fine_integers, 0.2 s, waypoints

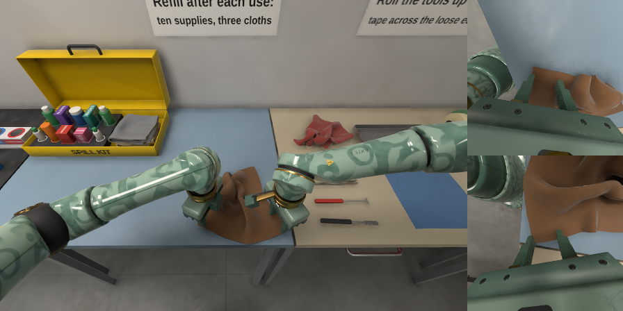R 365 -121 32, -1 -1 -100, 90 43 -1, 43. L 382 71 33, 1 0 -100, 91 -42 1, 43. Base. Head 0 49. Camera 130 0 563, 66 0 -75, 0 -100 0
36465,-12113,3230,-16801,-26485,166,4320,38159,7133,3281,26495,16851,152,4307,0,0,0,-10,8515

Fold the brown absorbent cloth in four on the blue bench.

36555,-12132,2633,-16799,-26500,102,4320,38125,7133,2545,26488,16858,149,4307,-19,-24,-6,-12,8515
